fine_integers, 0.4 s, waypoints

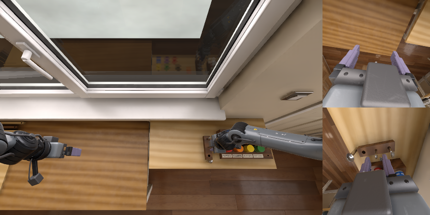R 310 -304 115, 0 0 -100, 100 0 0, 36. L 254 388 386, 0 0 -100, 0 -100 0, 94. Base. Head 0 69. Camera 216 0 986, 36 0 -93, 0 -100 0
31043,-30421,11507,22175,22244,-15,3582,25361,38771,38606,31415,1,-2,9400,0,0,0,23,11998

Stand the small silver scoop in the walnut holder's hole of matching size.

31016,-30508,8529,22220,22202,5,3582,25366,38784,38616,31415,1,-1,9400,-6,11,-1,25,11998
